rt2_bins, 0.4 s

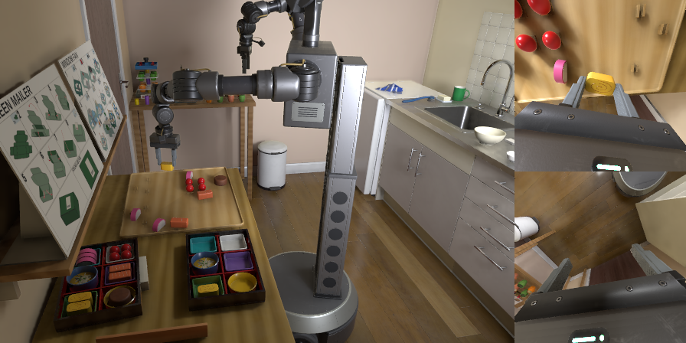R 365 -484 347, 0 0 -100, 0 100 0, 110. L 602 149 81, 1 0 -100, 100 -1 1, 51. Base. Camera 79 1567 753, 9 -90 -43, -99 -11 2

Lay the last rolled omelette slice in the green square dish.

0 128 128 128 128 128 128 0 93 196 137 128 128 136 140 128 128 128
